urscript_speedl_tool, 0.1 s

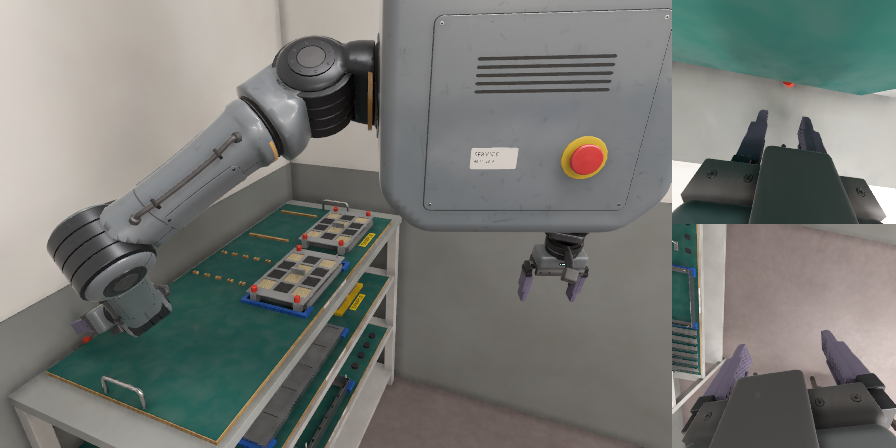R 451 555 825, 1 98 20, 100 0 -6, 94. L -561 583 801, -80 48 36, -41 0 -91, 42. Base. Camera 656, -1 41 91, 100 3 0

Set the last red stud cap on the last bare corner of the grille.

speedl(in_tool([0.000, 0.000, 0.000, 0.00, 0.00, 0.00]), a=5) # right
rq_move(0) # right
speedl(in_tool([0.040, 0.003, 0.075, 0.00, 0.00, 0.00]), a=5) # left
rq_move(142) # left
set_base([0.000, 0.000, 0.00])
